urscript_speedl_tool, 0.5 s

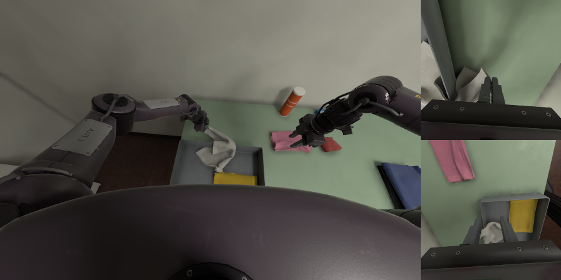R 349 525 273, -14 99 8, -11 6 -99, 36. L -30 729 473, 26 94 20, 12 -24 96, 2. Base. Head 0 62. Camera 846, 0 88 47, 100 0 0

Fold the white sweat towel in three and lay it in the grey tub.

speedl(in_tool([0.000, 0.000, 0.000, 0.00, 0.00, 0.00]), a=5) # right
rq_move(171) # right
speedl(in_tool([-0.012, 0.006, -0.025, 0.00, 0.00, 0.00]), a=5) # left
rq_move(255) # left
set_base([0.000, 0.000, 0.000])
set_head([0.00, 0.00])
